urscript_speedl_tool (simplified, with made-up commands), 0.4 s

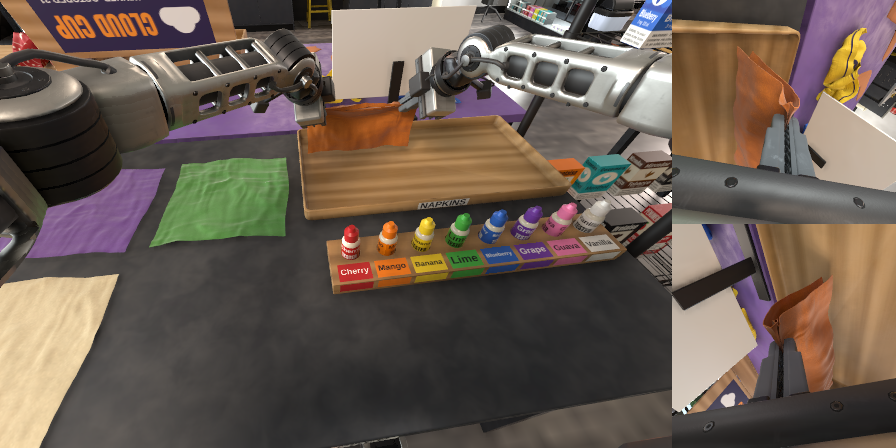R 150 291 611, -35 69 64, 10 70 -70, 3. L -33 289 585, 17 68 71, -9 -71 70, 3. Base. Head -8 48. Camera 427, 0 74 67, 100 0 0

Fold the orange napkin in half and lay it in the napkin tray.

right: speedl(in_tool([0.000, 0.032, -0.006, -0.08, 0.01, 0.01]), a=5)
right: rq_move(242)
left: speedl(in_tool([-0.001, -0.032, -0.006, 0.07, 0.01, -0.01]), a=5)
left: rq_move(242)
set_base([0.000, 0.000, 0.000])
set_head([0.00, 0.00])
